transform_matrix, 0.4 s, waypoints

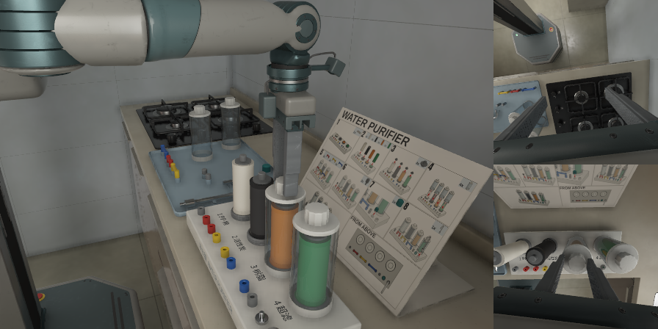R 530 -639 229, 0 0 -100, -17 -99 0, 49. L 381 414 452, 0 0 -100, 0 100 0, 128. Base. Camera 239 -1180 532, 34 85 -40, 93 -38 -1
right matrix: 0.986 -0.168 -0.002 0.530 -0.168 -0.986 -0.002 -0.639 -0.001 0.002 -1.000 0.229; gripper: 0.049
left matrix: -1.000 -0.001 -0.002 0.381 -0.001 1.000 0.001 0.414 0.002 0.001 -1.000 0.452; gripper: 0.128
base: 0.000 0.000 0.000

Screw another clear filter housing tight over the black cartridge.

right matrix: 0.993 -0.115 -0.003 0.530 -0.115 -0.993 -0.001 -0.627 -0.003 0.001 -1.000 0.273
left matrix: -1.000 -0.002 0.000 0.381 -0.002 1.000 0.001 0.413 0.000 0.001 -1.000 0.452
